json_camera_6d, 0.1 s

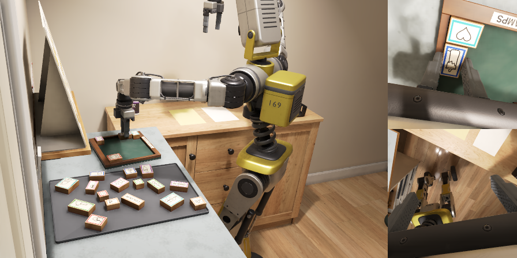R 83 -467 1739, -7 90 42, 50 -33 80, 110. L -297 15 1618, -7 90 42, 48 40 -78, 30. Base. Camera 756, 7 -90 -42
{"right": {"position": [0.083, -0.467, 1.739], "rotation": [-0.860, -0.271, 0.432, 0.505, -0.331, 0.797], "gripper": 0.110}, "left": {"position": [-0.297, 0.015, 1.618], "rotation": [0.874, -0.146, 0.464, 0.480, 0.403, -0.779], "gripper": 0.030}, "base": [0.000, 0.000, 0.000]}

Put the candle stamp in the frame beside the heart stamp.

{"right": {"position": [0.083, -0.467, 1.739], "rotation": [-0.860, -0.271, 0.432, 0.505, -0.331, 0.797], "gripper": 0.110}, "left": {"position": [-0.297, 0.015, 1.618], "rotation": [0.874, -0.146, 0.464, 0.480, 0.403, -0.779], "gripper": 0.045}, "base": [0.000, 0.000, 0.000]}
